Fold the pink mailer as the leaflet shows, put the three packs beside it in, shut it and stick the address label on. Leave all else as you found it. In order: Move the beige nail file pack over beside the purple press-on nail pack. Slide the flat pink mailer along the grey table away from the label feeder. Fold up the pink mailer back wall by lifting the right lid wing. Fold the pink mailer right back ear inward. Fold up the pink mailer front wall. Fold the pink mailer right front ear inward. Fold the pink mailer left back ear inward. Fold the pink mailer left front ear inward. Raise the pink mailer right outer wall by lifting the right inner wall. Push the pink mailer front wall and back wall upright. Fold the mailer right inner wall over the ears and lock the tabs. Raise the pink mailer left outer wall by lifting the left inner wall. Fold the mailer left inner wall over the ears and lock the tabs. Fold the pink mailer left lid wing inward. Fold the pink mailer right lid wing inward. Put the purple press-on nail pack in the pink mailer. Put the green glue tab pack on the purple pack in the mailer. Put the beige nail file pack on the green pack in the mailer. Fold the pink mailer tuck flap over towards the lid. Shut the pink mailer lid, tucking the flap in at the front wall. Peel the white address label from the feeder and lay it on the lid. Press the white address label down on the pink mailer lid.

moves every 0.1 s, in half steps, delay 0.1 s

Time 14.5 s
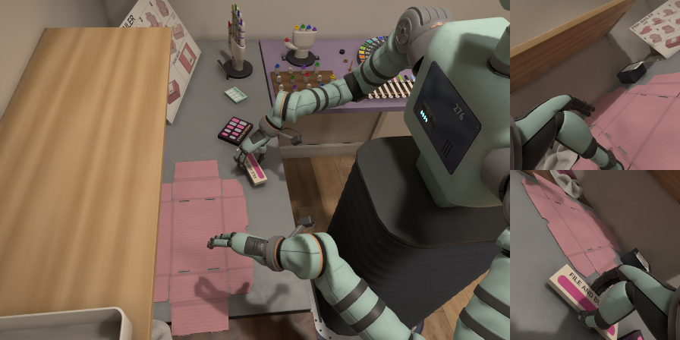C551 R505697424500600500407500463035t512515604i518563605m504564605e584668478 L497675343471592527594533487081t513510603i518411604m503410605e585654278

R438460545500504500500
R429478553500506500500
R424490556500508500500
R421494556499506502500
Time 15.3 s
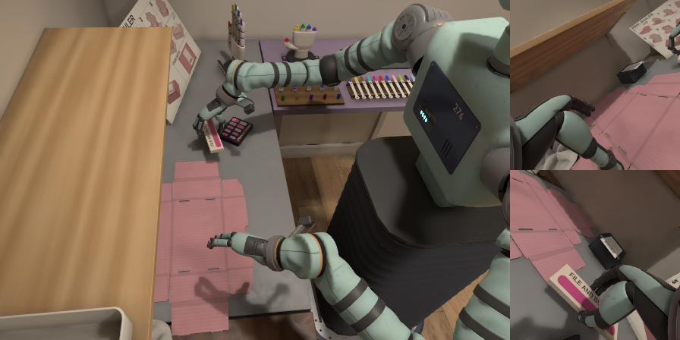C551 R475691445501600500405501470035t512515604i518563605m504564605e563657482 L497675343471592527594533487081t513510603i518411604m503410605e585654278

R454518532500504503500t500503500i500498500m500499500
R464532527502504501500t499499500i500501500m500501500
R479536516
R492534506502502501500
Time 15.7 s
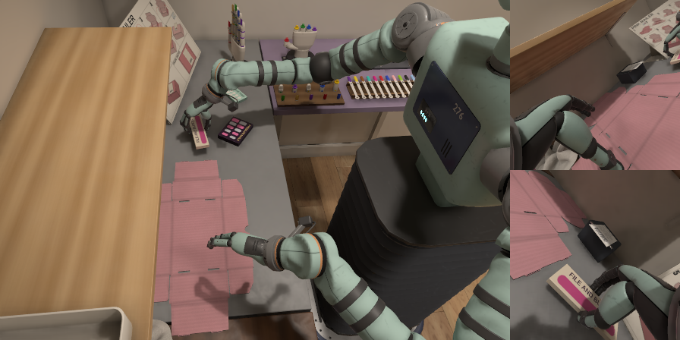C551 R464696454501600500404501473038t513514605i518564605m504565605e557654480 L497675343471592527594533487081t513510603i518411604m503410605e585654278

R499526502i500499500
R502518501
R503508500
Rt500499500i500501500m500502500
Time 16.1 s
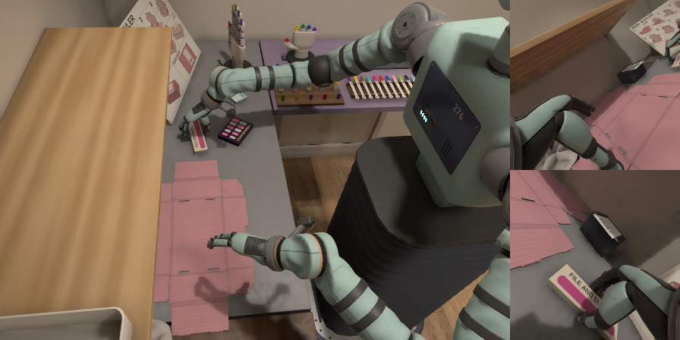C551 R463702454500600500403500474039t512514604i518564605m504565605e556655478 L497675343471592527594533487081t513510603i518411604m503410605e585654278

Ri500502500
Rt500498500i500503500m500503500
Rt500497500i500504500m500503500
Rt500497500
hold
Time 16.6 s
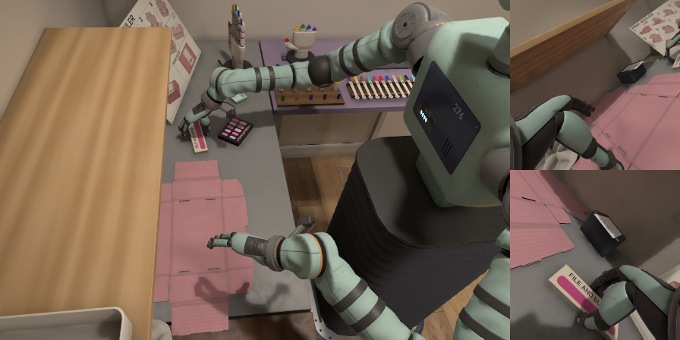C551 R463702454500600500403500474044t512511604i518568605m504569605e556655478 L497675343471592527594533487081t513510603i518411604m503410605e585654278

R501494498t500497500i500502500m500502500
Rt500496500i500504500m500504500
Rm500503500
hold
hold
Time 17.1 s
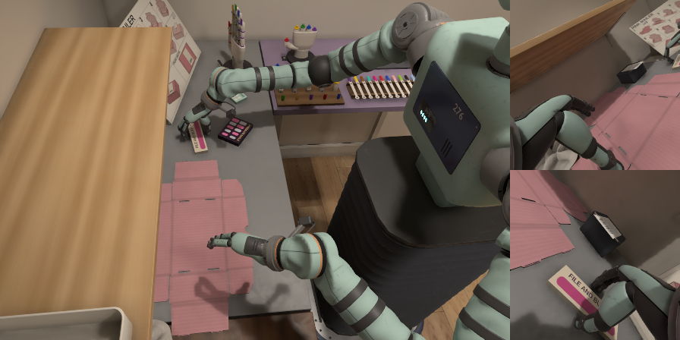C551 R463702454500600500403500474052t512507604i518572605m504572605e556655478 L497675343471592527594533487081t513510603i518411604m503410605e585654278

hold
R503470500 L489502488495494490500t500497501i500502501m500501500
R503444500t501497500i500502500m500503500 L474506475490488481500t500489503i500507502m500504501
R501440496 L469508471488486480500t500496501i500504501m500504500
R502446486500502497500i500502500 L469508471487488478500t500488502i500508502m500506500
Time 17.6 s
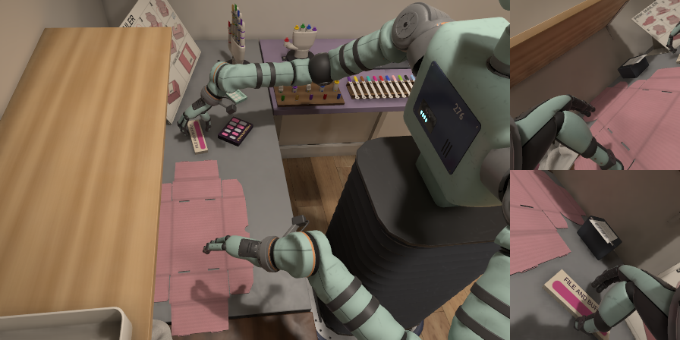C551 R463696454500600500403500474054t512506604i518573605m504573605e556654479 L494676340477595523596526490081t513507604i518413605m503412605e581652278

R503448456501508490500t500499500 L469506471488488477500t500501499i500500499m500500499
R505452426503512484500t500499500i500501500m500501500 L469506471490488478500t500499499i500503499m500504500
R505464413504512485500i500501500 L470508470490488478500t500495500i500503500
R505478413503510487500e464500438 L470508470491488477500t500481500i500512501m500509500
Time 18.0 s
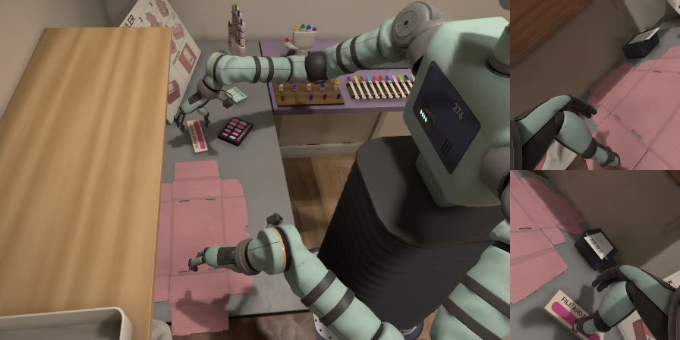C551 R463685445507600501402507479058t513504604i518575605m504575605e551651476 L487679334492599513600508498072t513502605i518419606m503415605e572647281

R507486414502508488500 L469508471491488477500t500499500i500502500m500504500
R509490416501506490500 L469506474490488478500t500498500i500503500
R508492423501504493500 L472506474491490479500t501487498i500510499m500506500
R507494430501504496500 L475506477493492481500t500503499i500498499m500501500
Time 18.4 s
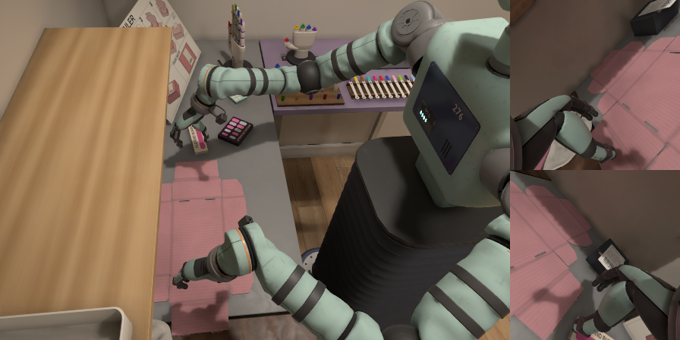C551 R465682426516599502402516486059t513503604i518575605m504576605e544651463 L480681327509599506599490507058t513494605i518424606m503422605e562642286

R504494451501502496500 L486502486495496488500t500491499i500506500m500506500
R504496477 L495498493497498495500t499511500i500494500m500499500
L498496499
Lm500498500
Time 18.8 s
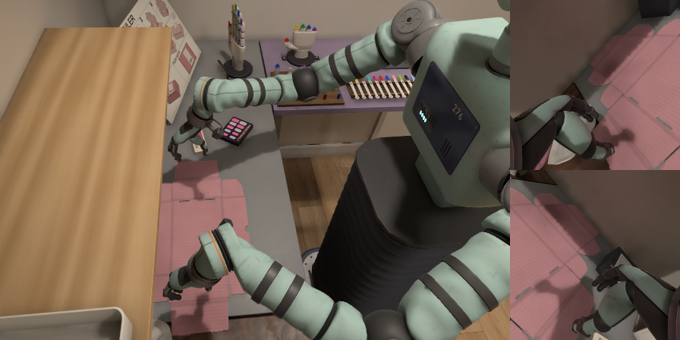C551 R465682415519598503403519488059t513503604i518575605m504576605e541651455 L477683323520598503597480512048t513488605i518429606m504426605e557639290

hold
hold
hold
hold
R483530496 L484530497
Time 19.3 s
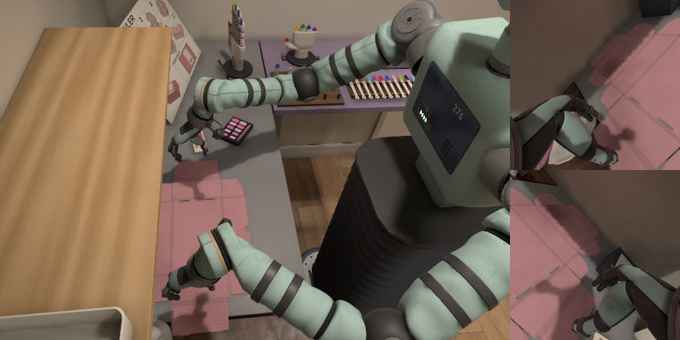C551 R465682415519598503403519488059t513503604i518575605m504576605e541651455 L477683323520598502597480512060t512497605i518425606m504424605e556639290

R465564492 L464564493
R460574492 L458574494
R463568495 L463568495
R479550498 L480550496
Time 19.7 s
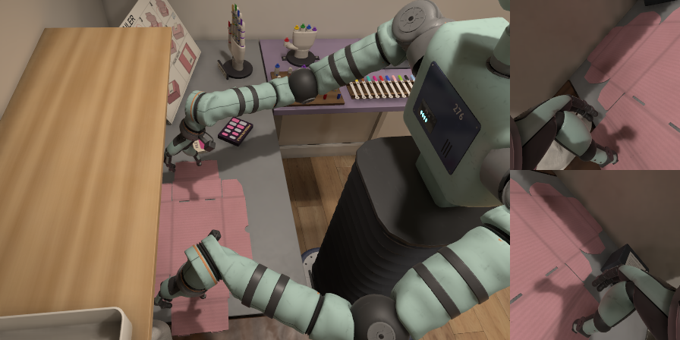C551 R459694413520598503403520488059t513503604i518575605m504576605e538648451 L470694322520598502597479512060t512497605i518425606m504424605e553640297

R497528500 L497530500
R514510502 L514512502
R526502504 L529504503
R537498505 L540504505
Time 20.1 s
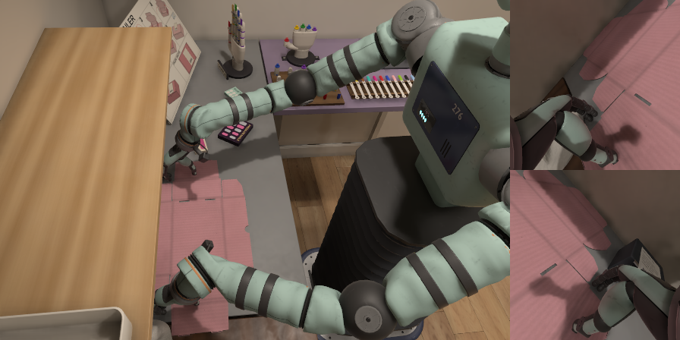C551 R457702413519598503403519488060t513503604i518575605m504576605e538648448 L468702322519598502597481512061t512497605i517423605m504424605e552641301

R549498507 L551502504i500503500
R562498508 L563502506e538520461
R569498508498502499500 L572502508i500504500e542518460
R570498510 L573502509
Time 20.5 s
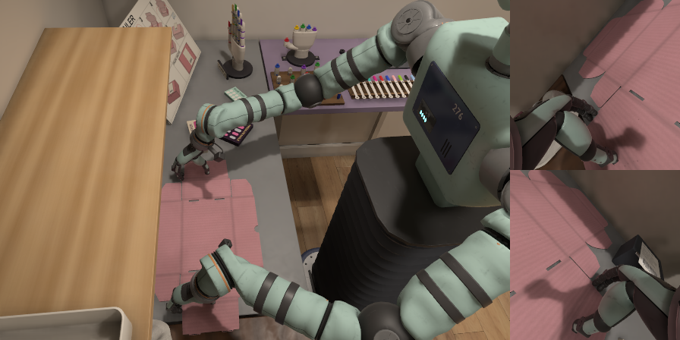C551 R467702414518598503403518488060t513503604i518576605m503576605e546656455 L478702323518598502598482512061t512497605i518423605m504424605e560646293

R572498508 L573502509m500501500
R572498508501500498500 L574502508501502496500
R572498508e548522527 L574502508
R573498509e548520527 L574500508i501500500
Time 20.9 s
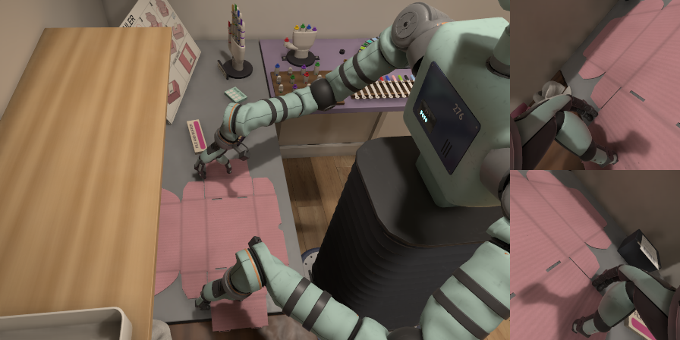C551 R481702416518598502402518488060t513503604i518576605m503576605e557663461 L491702325518598502598482512060t512497605i518425605m504424605e570650285

R573498509e552520525 L577500508
R578498511 L580500510m500501501
R580498510 L582500509
R576500509 L579500509i499500500
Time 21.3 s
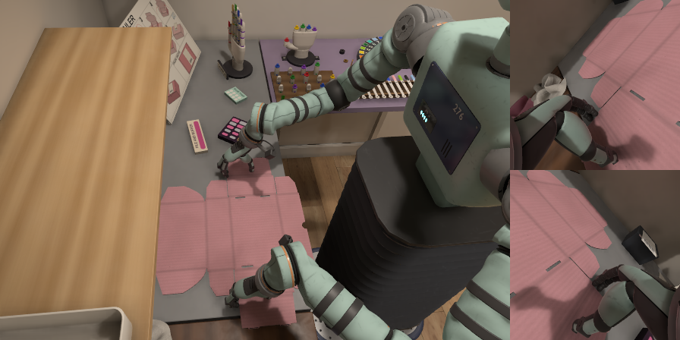C551 R499702418518598502402518488060t513503604i518576605m503576605e570668467 L510702327519598502598481511060t512497605i518425605m504424605e581653279

R567500507 L572502508
R553498505 L553502505
R533498504 L536500504
R514490502 L519492503
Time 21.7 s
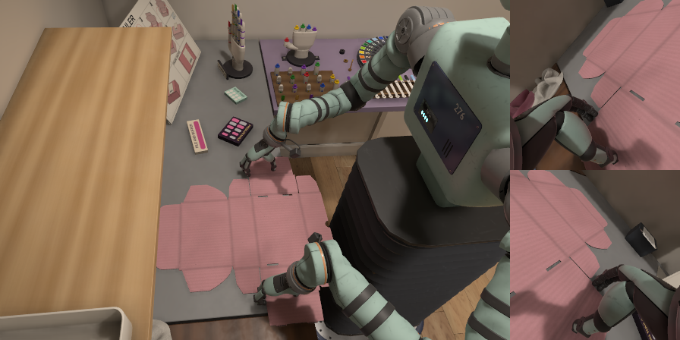C551 R514701420518598502402518488060t513503604i518576605m503576605e582671471 L524702329519598502598481511060t512497605i518425605m504424605e590654276

R502480501 L504482501
R493470499 L493470499500500500500
R488466498 L488466498m500500499
R491474498 L491474498
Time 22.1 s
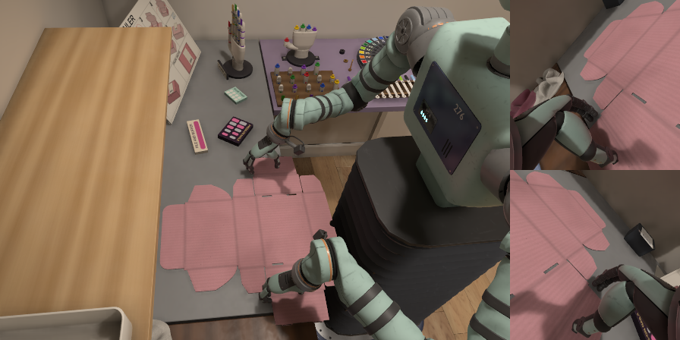C551 R515699420519598502403519488060t513503604i518576605m503576605e582671470 L525699329519598502597480511060t512497605i517425605m504425606e590654275

R496486499 L496484499
Lm500499500
R502496501
hold
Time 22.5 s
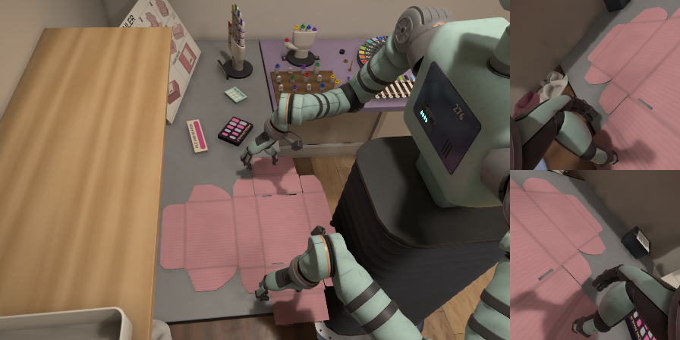C551 R513695420519598502403519488060t513503604i518576605m503576605e580671469 L524695328519598502597481511060t512497605i517425605m504425605e588653275

hold
hold
hold
L502498501
hold
L502498501
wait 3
R498498499 L500496500 B499500500
R496498499 L494496500 B497500500
R490496499 L490498499 B495500500
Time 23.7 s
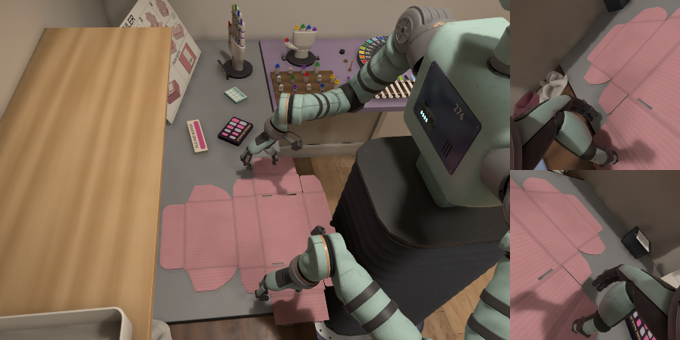C551 R513695420519598502403519488060t513503604i518576605m503576605e579671469 L523695329519598502597480511060t512497605i517425605m504424605e588653275

R488496498 L488496498 B493500499
R486496498 L484496497 B491500499
R481496497 L481496497 B489500500
R477498496 L480498496 B487500500
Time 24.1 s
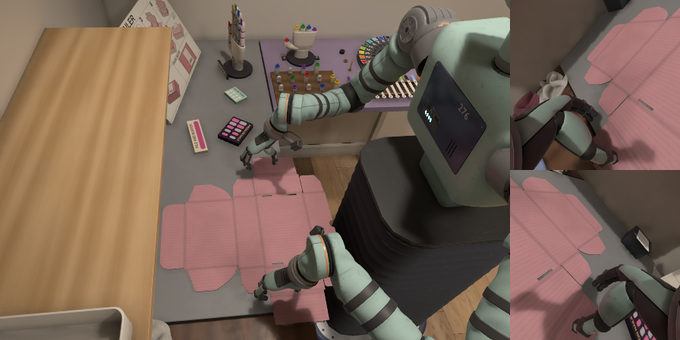C551 R513695420519598502403519489060t513503604i518576605m503576605e580670469 L523695329519598502597480511060t512497605i517425605m504424605e589652276

R475498495 L477498496 B486500499
R473496495 L474496496 B486500499
R471496497 L473496495 B485500499
R470496495 L473496495500498500500 B484500499
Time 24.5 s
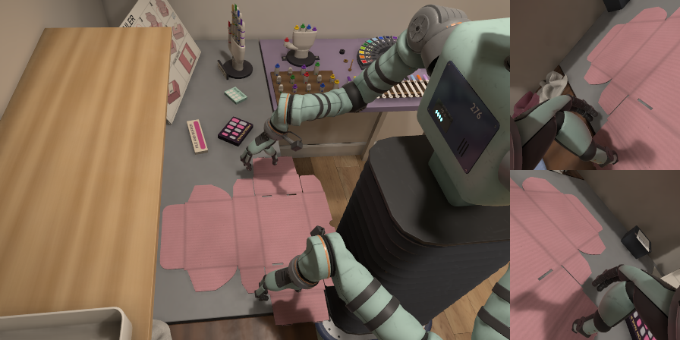C551 R513695420519598502403519489060t513503604i518576605m503576605e581669468 L523695329520598502597480511060t512497605i517425605m504424605e591652278

R471498494 L473496495 B484500499
R474498496 L473496495 B485500499
R474496496 L474498496 B486500499
R474496496 L476498498 B487500500
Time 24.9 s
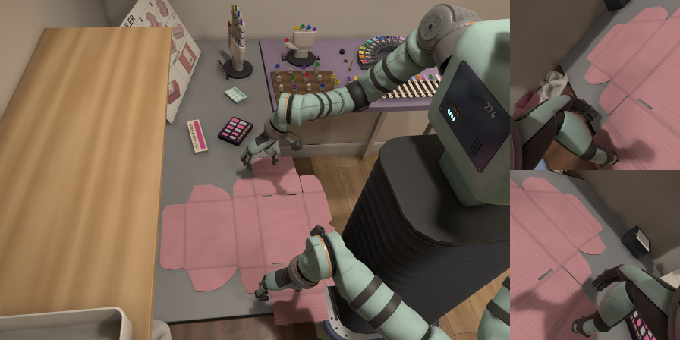C551 R513695420519598502402519489060t513503604i518576605m503576605e583667467 L523695329520598502597480511060t512497605i517425605m504424605e594651281

R477496496 L477496496 B488500500
R480498496 L480496496 B489500499
R484498497 L484496497 B491500499
R488498498 L488496498 B493500500
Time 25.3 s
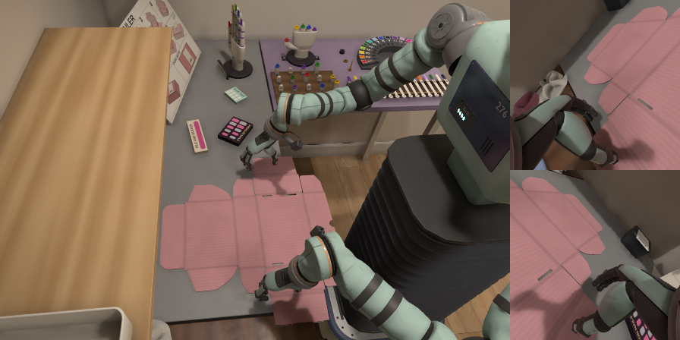C551 R513695420519598502402519489060t513503604i518576605m503576605e584666466 L523695329520598502597480511060t512497605i517425605m504424605e596650283

R491496498 L493498499 B494499500
R494496498 L496498499
hold
R502498501500498500500
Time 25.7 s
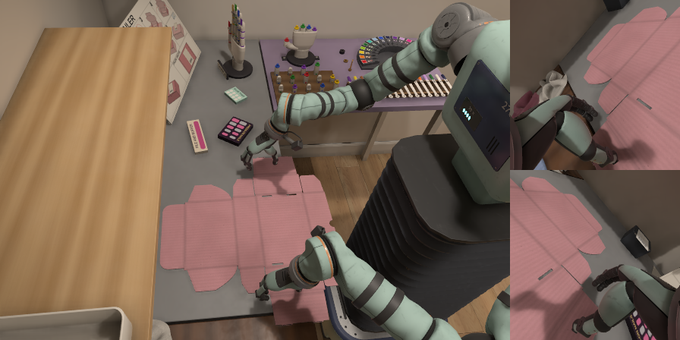C551 R513694420519598502402519489060t513503604i518576605m503576605e585665465 L524695329520598502597480511060t512497605i517425605m504424605e597650285

hold
hold
hold
hold
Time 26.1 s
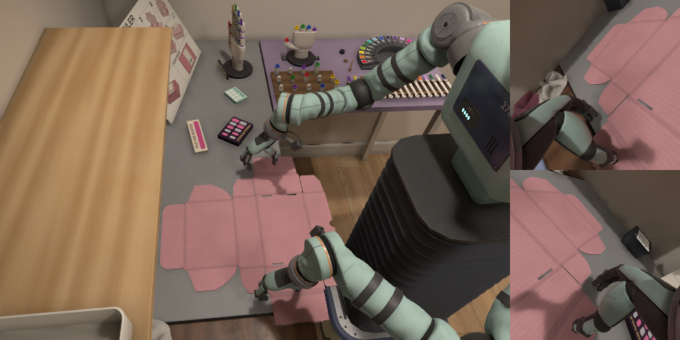C551 R513695420519598502403519488060t513503604i518576605m503576605e585665466 L523695329520598502597480511060t512497605i517425605m504424605e597649285

hold
L502498501
hold
hold
Re495494506
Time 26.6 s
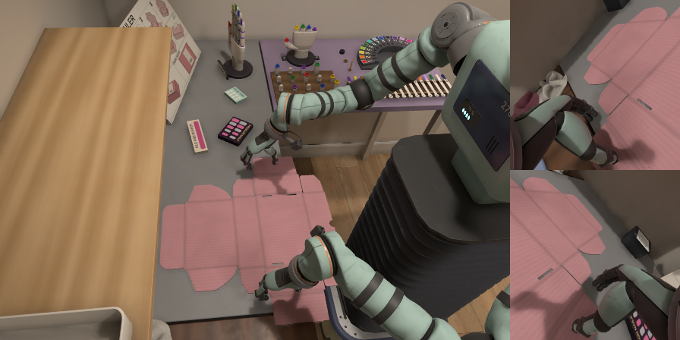C551 R513695420519598502403519488060t513503604i518576605m503576605e585665466 L523695329520598502597480511060t512497605i517425605m504424605e597650285

Re479476532
Re464456556
R500496500e455444559
Re455438553
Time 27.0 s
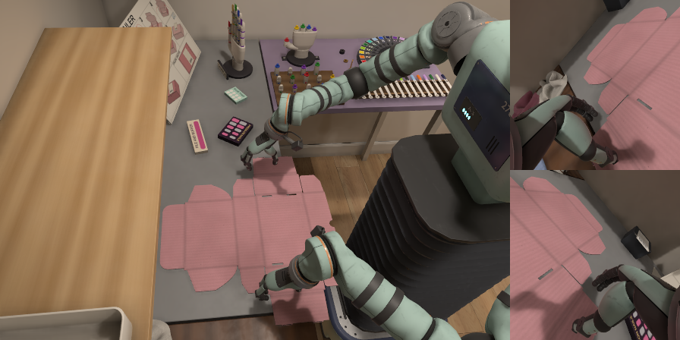C551 R513695420519598503402519488060t513503604i518576605m504576605e581660472 L524695329520598502597480511060t512497605i517425605m504424605e597650285

R502496501e456432546
Re459434536
hold
R502496501e490486505
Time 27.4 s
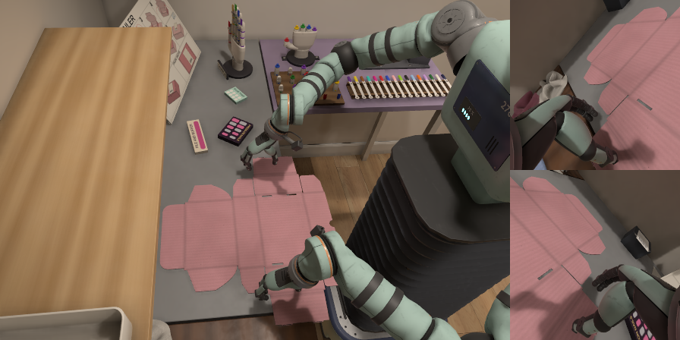C551 R513695420519598503402519489060t513503604i518576605m503576605e571646482 L523695329520598502597480511060t512497605i517425605m504424605e597650285

hold
hold
hold
Le509520518
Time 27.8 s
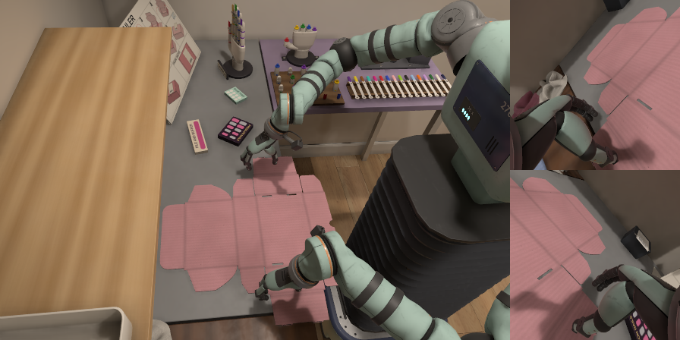C551 R513695420519598503403519489060t513503604i518576605m503576605e570644483 L523695329520598502597480511060t512497605i517425605m504424605e597650285

L502496501e519544540
Le523552551
Le522552558
Le518544557
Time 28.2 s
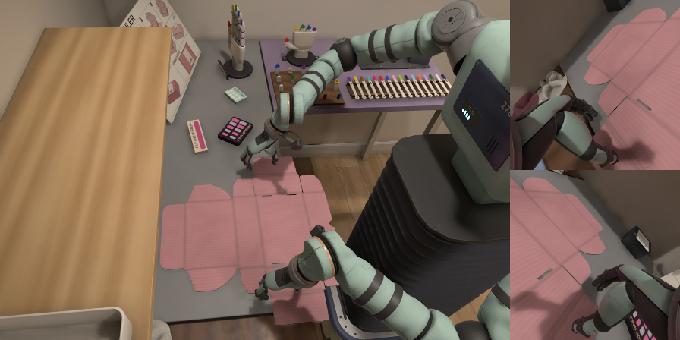C551 R513695420519598503403519489060t513503604i518576605m503576605e571644483 L523695329520598503597480511060t512497605i517425605m504424605e600657291

L501498498
hold
hold
R503482500 L503476500i500502500m500502500
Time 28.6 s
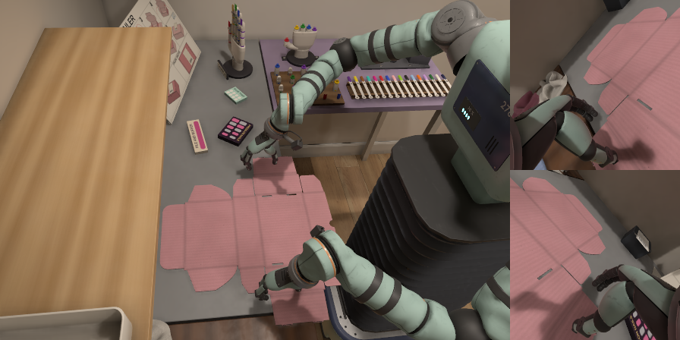C551 R513695420519598502403519488060t513503604i518576605m503576605e570644483 L523695329520598502597480511060t512497605i517425605m504424605e603663298

R503466500t500502500i500498500m500498500 L503458500t500497499m500503500
R502462501t500506500i500497500 L503468503502500501500i500502500
R502468501t500501500i500498500 L504488508504500501500t500497500i500504500m500504500
R498472499 L507498514507498504500t500497500i500503500m500502500
